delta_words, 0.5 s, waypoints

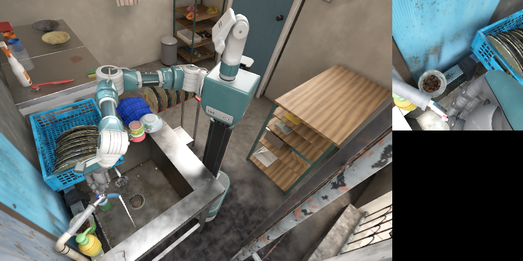R -262 690 304, 16 89 -43, -87 33 36, 0, tips 16 44 122, 22 53 125, 4 57 125, -13 50 122, -28 52 109. Base. Camera 1251, 7 75 66, 100 -9 0

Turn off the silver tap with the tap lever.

R down 3 cw 34t501510496i499493497m499495498r500501500l500501500 B500500501
